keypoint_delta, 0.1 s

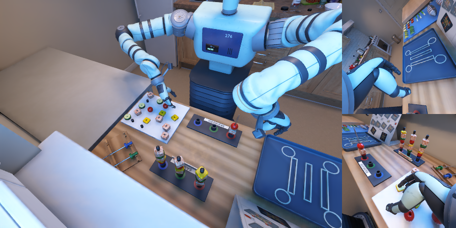R -28 555 540, 55 83 12, -9 20 -98, 35, tips 13 7 104, 13 71 105, 6 37 62. L 265 434 262, -1 100 4, -100 0 -4, 27, tips 13 -12 105, 12 -66 106, 6 -37 62. Base. Camera 634, -6 77 64, 100 8 0

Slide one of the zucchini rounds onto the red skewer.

R465497543490514483483506474t500500500i500500500m500500500 L500500500t500500500i500500500m500500499 B500500500
